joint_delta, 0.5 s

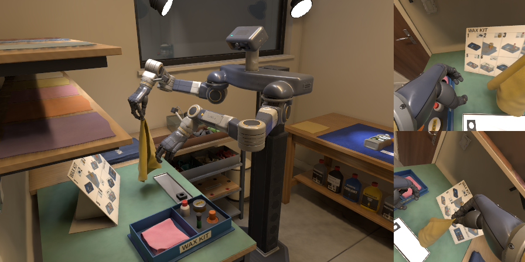R joints 47 101 -64 91 84 -83 28, 539 -168 1198, 0 0 -100, 95 31 0, 0, tips 15 43 125, 27 49 125, 5 50 126, -10 43 56, -22 41 51. L joints 24 89 -90 106 47 -77 114, 512 -11 1052, 13 -40 -90, -95 -31 0, 37, tips 15 -21 124, 24 -73 126, 6 -73 125, -10 -40 66, -21 -39 59. Torso joints 616. Base. Camera 955 988 1576, -49 -80 -35, -85 53 -3

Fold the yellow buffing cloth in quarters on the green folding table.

R500500500501500500501500t503531487i492486494m500487492r500500500l501499500 L584470511562475560493499t500501500i500500499m500500500r500500500l500500501 B500500500
